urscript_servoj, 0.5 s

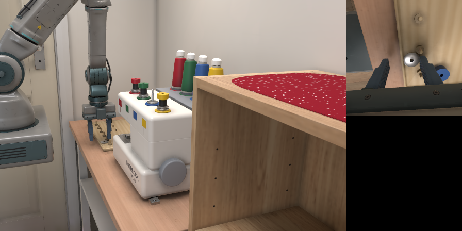R joints 2 34 23 143 -70 14 -3, 347 98 733, 0 0 -100, 100 0 0, 52. Torso joints 449. Camera 114 -1116 1160, 38 88 -27, 92 -39 2
servoj([0.0410, 0.6016, 0.4047, 2.4929, -1.2286, 0.2402, -0.0523])
rq_move(134)
set_torso([0.449])

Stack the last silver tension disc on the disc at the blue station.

servoj([0.0260, 0.6103, 0.3979, 2.4851, -1.2335, 0.2392, -0.0397])
